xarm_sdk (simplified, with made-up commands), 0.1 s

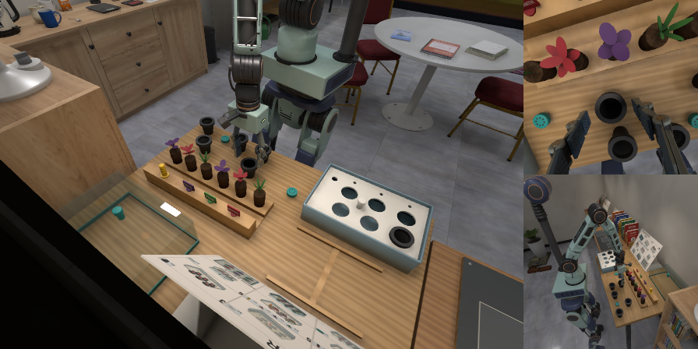R 371 92 88, 0 0 -100, 15 -99 0, 74. Camera 812 505 644, -53 -43 -73, -65 76 3
arm.set_servo_cartesian([371.4, 91.7, 87.8, -179.9, -0.1, 8.3])
arm.set_gripper_position(455)

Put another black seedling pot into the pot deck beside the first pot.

arm.set_servo_cartesian([371.4, 91.7, 77.8, -180.0, -0.1, 8.4])
